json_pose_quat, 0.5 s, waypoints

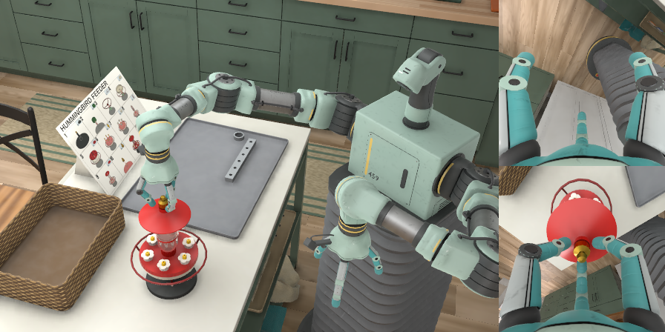R 599 -339 311, -1 0 -100, -82 57 0, 38, tips 0 -27 146, 24 13 146, -23 13 147. L 429 142 324, 0 0 -100, 0 -100 0, 142, tips 0 82 147, 71 -41 147, -71 -41 147. Base. Camera 1185 679 1362, -51 -59 -63, -76 65 1
{"right": {"position": [0.599, -0.339, 0.311], "rotation": [0.002, 0.464, -0.886, -0.002], "gripper": 0.038, "thumb": [0.000, -0.027, 0.146], "index": [0.024, 0.013, 0.146], "middle": [-0.023, 0.013, 0.147]}, "left": {"position": [0.429, 0.142, 0.324], "rotation": [0.001, -1.000, 0.000, 0.001], "gripper": 0.142, "thumb": [0.000, 0.082, 0.147], "index": [0.071, -0.041, 0.147], "middle": [-0.071, -0.041, 0.147]}, "base": [0.000, 0.000, 0.000]}

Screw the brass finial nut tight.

{"right": {"rotation": [0.000, 0.888, -0.459, -0.001], "middle": [-0.023, 0.013, 0.146]}, "left": {"position": [0.429, 0.143, 0.324]}}
